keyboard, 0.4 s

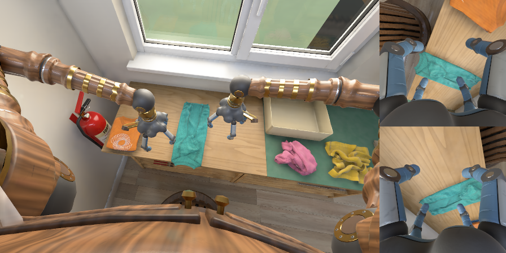R 186 762 423, 0 100 1, -99 0 -14, 141, tips 0 -84 179, 74 0 179, 0 76 179, -74 0 179. L -161 758 355, 0 100 0, -90 0 44, 143, tips 0 84 179, 74 0 179, 0 -78 179, -74 0 179. Base. Camera 1780, 0 88 47, 100 0 0

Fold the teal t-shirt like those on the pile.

R> a6 f2 s17 q2 x32 thumb 0 12 0 index -15 0 0 middle 0 -15 0 ring 15 0 0 L> d1 f2 s5 e2 x33 thumb 0 -13 0 index -15 0 0 middle 0 15 0 ring 15 0 0
